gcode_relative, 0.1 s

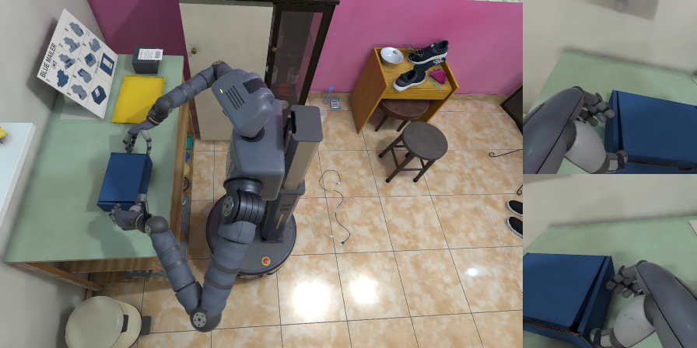R 507 -126 70, 3 71 -70, 100 -6 -1, 62, tips 15 8 124, 21 85 125, 4 85 125, -13 86 122, -28 88 109. L 491 130 100, 24 -73 -65, -95 -31 0, 52, tips 15 -13 124, 21 -80 126, 4 -80 125, -12 -81 121, -27 -82 109. Base. Camera 88 562 1184, -8 -47 -88, -100 1 8

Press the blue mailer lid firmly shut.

T1 G91 G1 X2.3 Y2.0 Z8.1 A1.6 B1.2 C-1.0 S61.8
T2 G91 G1 X4.0 Y0.4 Z-1.3 A-0.2 B1.4 C-2.6 S51.7
